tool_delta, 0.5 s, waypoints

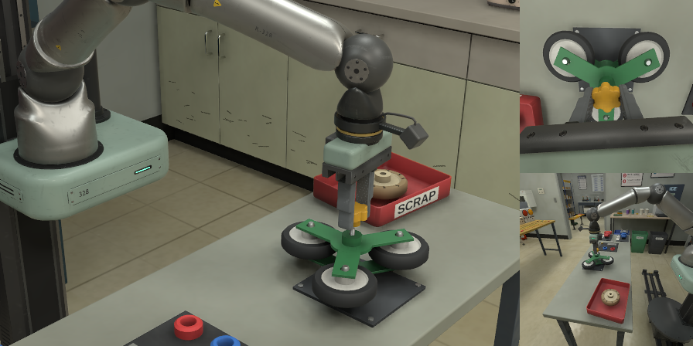R 137 544 1050, 0 100 0, -60 0 -80, 36. Camera 662, 0 42 91, 100 0 0

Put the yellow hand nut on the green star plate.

R499499509500500500490
